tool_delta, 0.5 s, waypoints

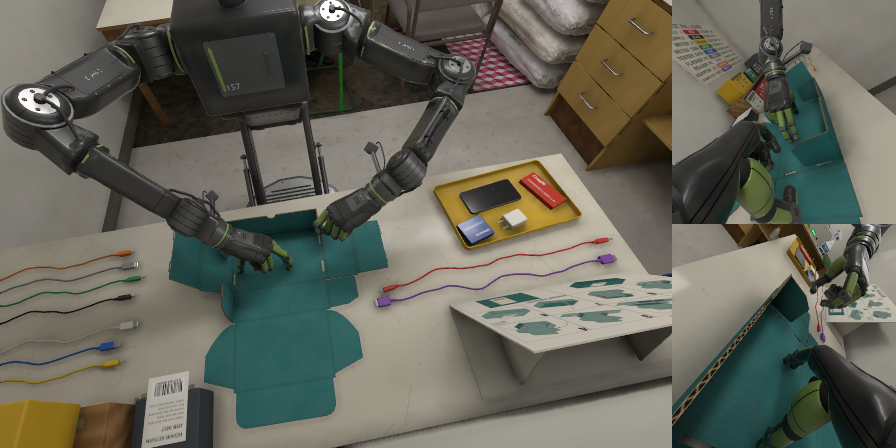R -211 741 335, 5 96 -26, 99 -3 10, 96, tips 15 -13 123, 24 105 124, 7 106 125, -9 40 66, -21 39 59. L -34 682 397, -28 95 -13, 87 30 39, 30, tips 16 -16 108, 16 -78 109, 6 -43 74, -10 -40 66, -21 -39 59. Base. Camera 755, -4 85 52, 100 5 0

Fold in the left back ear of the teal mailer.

R506496514503501499492t504511503i502487503m499500500r500500500l500500500 L391495537483498491497t501500499i500500498m500500501r500500501l500500501 B500500500
